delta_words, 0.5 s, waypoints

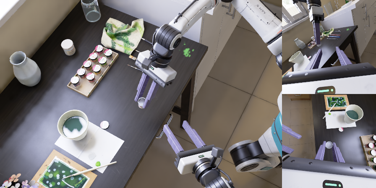R -78 1035 547, -36 86 -35, -70 0 72, 27. L 31 1045 450, -41 29 87, 89 32 31, 60. Camera 1138, -7 87 48, 100 8 0

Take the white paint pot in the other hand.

R right 18 down 1 near 6 tipaway 0 close 4 L left 12 down 1 away 16 tipaway 14 ccw 12 tipright 4
